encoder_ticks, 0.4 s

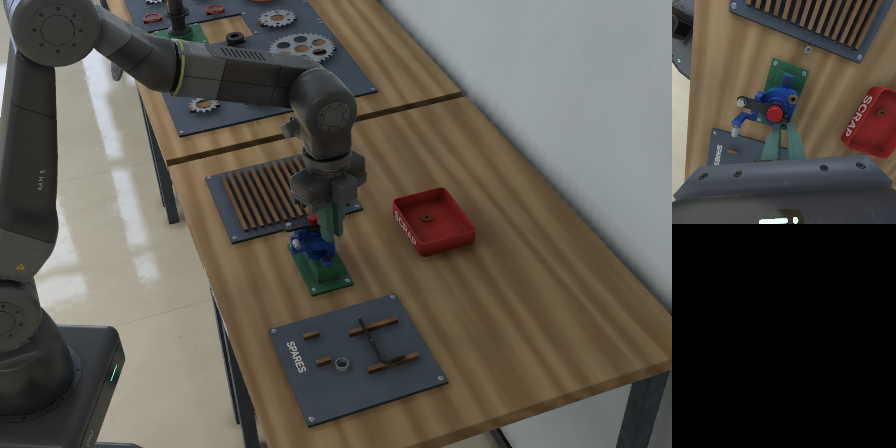R joints -28 31 81 0 68 69, 530 173 83, 0 0 -100, 66 75 0, 9. Torso joints 369. Base. Camera 662 -853 941, -9 77 -63, 100 8 -5
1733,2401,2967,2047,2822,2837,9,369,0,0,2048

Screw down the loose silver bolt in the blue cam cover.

1734,2398,2973,2047,2821,3138,24,369,0,0,2048
